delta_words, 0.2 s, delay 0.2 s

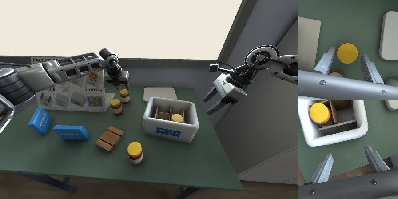R 248 286 307, -33 94 7, 22 0 98, 68. L -157 324 499, 5 93 38, 99 0 -12, 54. Base. Camera 439, 0 64 77, 100 0 0

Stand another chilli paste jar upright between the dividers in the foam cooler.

R right 0 L right 1 down 11 near 1 tipaway 1 open 14 B500500500
